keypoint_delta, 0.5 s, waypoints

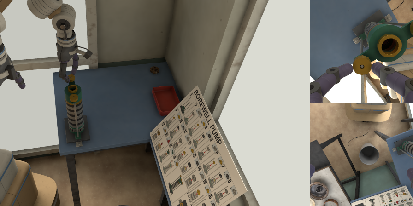R -290 637 523, 0 100 0, 18 0 98, 126, tips 0 -74 146, 0 74 147. L -206 821 830, 0 100 0, -31 0 -95, 25, tips 0 22 146, 0 -20 146. Base. Camera 1080, 8 75 66, 99 -11 0

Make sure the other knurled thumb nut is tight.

R500500500 L500501500508499525493499477t500482494i500525490
